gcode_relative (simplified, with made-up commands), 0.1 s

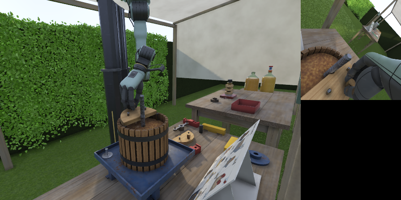R 163 -416 321, -12 4 -99, -29 -96 -1, 10, tips 19 38 148, 31 67 150, 7 69 149, -13 52 67. Base. Camera 412 -1020 519, -25 93 -26, 97 25 -3

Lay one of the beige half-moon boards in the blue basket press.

G91 G1 X0.1 Y-0.1 Z-1.4 A-0.6 B-0.7 C0.0 S0.0
